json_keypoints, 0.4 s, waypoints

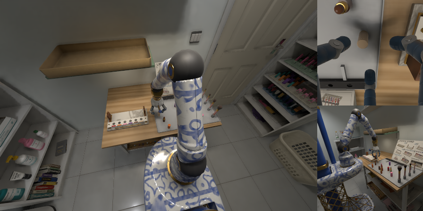R 459 57 98, 1 0 -100, 49 87 1, 61, tips 0 -39 146, 34 19 146, -34 19 146. Base. Head -11 54. Camera 12 136 771, 58 -12 -80, -20 -98 0
{"arm": {"points": [458.5, 56.3, 217.6, 439.4, 21.4, 97.4, 479.0, 92.3, 97.9], "thumb": [0.0, -38.7, 146.4], "index": [33.6, 19.2, 146.1], "middle": [-33.5, 19.0, 146.5]}, "base": [0.0, 0.0, 0.000], "head": [-0.199, 0.934]}

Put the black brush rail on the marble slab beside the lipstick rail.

{"arm": {"points": [533.8, -33.2, 217.8, 534.0, -74.7, 97.9, 535.8, 7.3, 97.6], "thumb": [0.0, -38.6, 146.4], "index": [33.9, 19.3, 146.1], "middle": [-33.9, 19.2, 146.5]}, "head": [-0.197, 0.934]}
